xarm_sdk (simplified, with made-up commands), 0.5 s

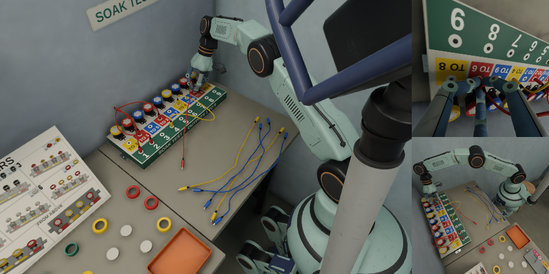R 618 -161 57, 8 37 -93, 24 89 38, 5, tips 0 -8 145, 9 7 146, -10 7 146. Base. Camera -1 489 781, 43 -49 -76, -77 -64 -3
arm.set_servo_cartesian([617.9, -160.7, 56.8, 157.9, -1.2, 165.3])
arm.set_gripper_position(31)
arm.move_thumb(0.0, -8.4, 145.1)
arm.move_index(8.8, 6.8, 145.8)
arm.move_middle(-10.3, 6.7, 146.3)
base.move(0.0, 0.0, 0.0)

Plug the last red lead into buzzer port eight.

arm.set_servo_cartesian([617.0, -160.2, 58.7, 157.9, -1.3, 165.3])
arm.set_gripper_position(62)
arm.move_thumb(0.0, -15.5, 144.1)
arm.move_index(14.8, 9.7, 145.8)
arm.move_middle(-15.3, 9.7, 146.3)
base.move(0.1, 0.0, 0.0)
